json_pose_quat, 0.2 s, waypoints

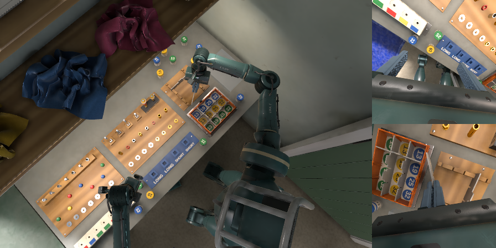R 420 -455 103, -4 37 -93, 99 15 1, 2. L 472 90 231, 0 0 -100, 0 -100 0, 110. Base. Camera 292 -33 1239, 9 -21 -97, -93 -38 0
{"right": {"position": [0.420, -0.455, 0.103], "rotation": [0.138, -0.639, -0.746, -0.127], "gripper": 0.002}, "left": {"position": [0.472, 0.090, 0.231], "rotation": [0.000, 1.000, 0.000, 0.000], "gripper": 0.110}, "base": [0.000, 0.000, 0.000]}

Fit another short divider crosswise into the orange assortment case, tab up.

{"right": {"position": [0.338, -0.423, 0.111], "rotation": [0.174, -0.351, -0.917, -0.070], "gripper": 0.000}}
